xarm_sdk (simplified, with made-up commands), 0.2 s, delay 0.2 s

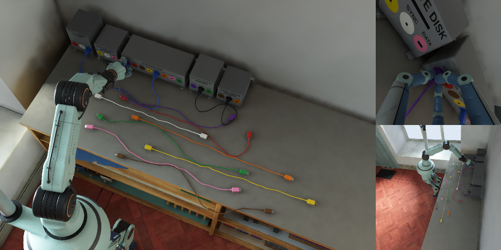R 732 119 876, 82 0 -57, 28 -87 40, 6, tips 0 -15 144, 1 -1 136, -14 8 144. Base. Camera -202 -557 2512, 41 15 -90, 36 -93 0
arm.set_servo_cartesian([731.6, 119.2, 875.9, 144.9, -46.1, 44.6])
arm.set_gripper_position(34)
arm.move_thumb(0.0, -15.1, 144.1)
arm.move_index(1.2, -0.5, 136.3)
arm.move_middle(-13.9, 7.9, 144.2)
base.move(0.0, 0.0, 0.0)

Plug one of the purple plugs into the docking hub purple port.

arm.set_servo_cartesian([742.9, 119.3, 871.9, 144.4, -46.5, 44.8])
arm.set_gripper_position(76)
arm.move_thumb(0.0, 9.2, 129.1)
arm.move_index(-13.6, -7.9, 124.8)
arm.move_middle(16.9, -9.2, 120.4)
base.move(0.0, -0.1, 0.0)
